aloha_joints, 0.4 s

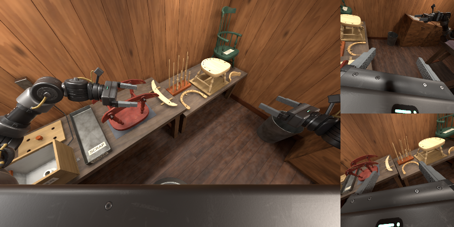R joints -16 47 48 130 -61 -1 -102, 449 -436 462, 86 43 -26, 43 -90 -8, 110. L joints 46 55 -38 117 -48 18 -109, 494 161 462, 18 -93 -31, -98 -21 7, 110. Torso joints 804. Base. Camera 123 -1 827, 59 0 -81, 0 -100 0
[0.801, 0.962, -0.668, 2.041, -0.833, 0.322, -1.902, 1.00, -0.277, 0.815, 0.841, 2.277, -1.069, -0.012, -1.780, 1.00, 0.804, 0.000, 0.000, 0.000]

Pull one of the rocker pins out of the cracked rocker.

[0.799, 0.965, -0.667, 2.040, -0.831, 0.325, -1.903, 1.00, -0.271, 0.818, 0.833, 2.276, -1.068, -0.017, -1.777, 1.00, 0.804, 0.060, 0.000, 0.002]
